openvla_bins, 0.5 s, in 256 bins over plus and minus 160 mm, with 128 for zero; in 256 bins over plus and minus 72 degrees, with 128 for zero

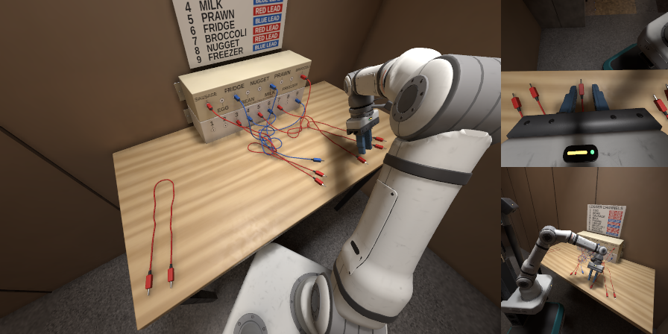R 410 -67 597, 33 87 36, -81 46 -37, 29. Base. Head 26 52. Camera 491, 0 -62 -78

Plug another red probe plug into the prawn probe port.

130 131 133 128 129 128 67 128 128 128 128 128
